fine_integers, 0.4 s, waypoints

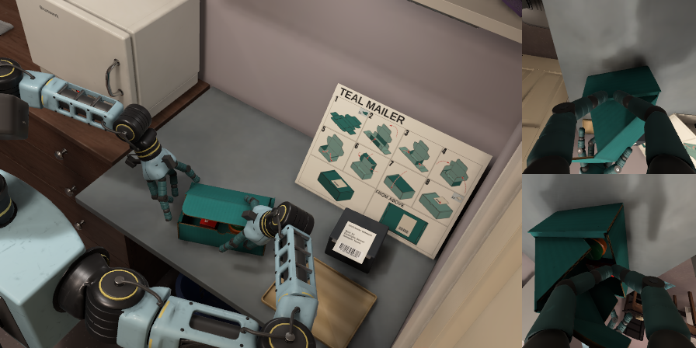R 469 -220 100, 16 62 -77, -93 -17 -33, 0, tips 19 -3 126, 19 9 131, -19 66 131, -19 -69 130. L 449 -40 102, 9 -48 -87, 98 18 0, 6, tips 19 13 131, 19 -9 130, -19 -71 129, -19 66 132. Base. Camera -191 -603 1139, 59 32 -74, 55 -83 9
46941,-21956,9987,-19850,14855,3370,0,1915,-287,12596,1857,905,13061,-1857,6611,13140,-1857,-6898,12986,44906,-3962,10243,17442,20837,-4480,611,1895,1303,13100,1857,-928,13014,-1857,-7101,12894,-1857,6558,13161,0,0,0

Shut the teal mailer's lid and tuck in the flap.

46968,-22078,9648,-19940,15036,3458,0,1912,-193,12546,1857,406,12879,-1857,6615,13141,-1957,-5691,13413,44982,-3968,10238,17445,20840,-4479,3793,1894,3088,13098,1857,-2406,13132,-1857,-8389,12148,-1857,6600,13084,3,-2,-1
